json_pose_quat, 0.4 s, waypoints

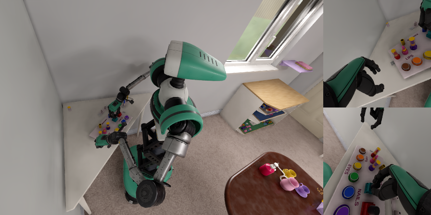R 323 -212 72, -1 1 -100, 74 67 0, 13, tips 15 31 125, 24 58 125, 7 61 126, -10 40 65, -21 39 59. L 375 73 123, 0 0 -100, -90 43 0, 38, tips 15 -21 125, 24 -73 126, 6 -73 126, -10 -40 66, -21 -39 60. Base. Camera 292 571 1019, -28 -66 -70, -96 16 23
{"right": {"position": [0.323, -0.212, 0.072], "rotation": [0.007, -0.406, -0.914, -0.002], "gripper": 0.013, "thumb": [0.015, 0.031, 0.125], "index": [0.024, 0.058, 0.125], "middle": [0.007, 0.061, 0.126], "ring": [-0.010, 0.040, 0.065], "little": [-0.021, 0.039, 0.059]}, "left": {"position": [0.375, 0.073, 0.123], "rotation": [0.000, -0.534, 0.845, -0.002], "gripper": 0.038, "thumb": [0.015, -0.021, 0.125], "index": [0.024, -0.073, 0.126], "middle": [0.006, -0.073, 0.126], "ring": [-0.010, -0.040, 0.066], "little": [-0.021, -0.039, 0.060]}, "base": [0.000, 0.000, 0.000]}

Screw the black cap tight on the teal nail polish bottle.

{"right": {"position": [0.324, -0.213, 0.071], "rotation": [0.002, -0.752, -0.659, 0.000], "gripper": 0.000, "thumb": [0.017, 0.048, 0.119], "index": [0.022, 0.052, 0.122], "middle": [0.006, 0.051, 0.122], "ring": [-0.010, 0.040, 0.061], "little": [-0.020, 0.040, 0.055]}, "left": {"position": [0.375, 0.074, 0.122], "thumb": [0.015, -0.020, 0.125], "little": [-0.021, -0.039, 0.059]}}
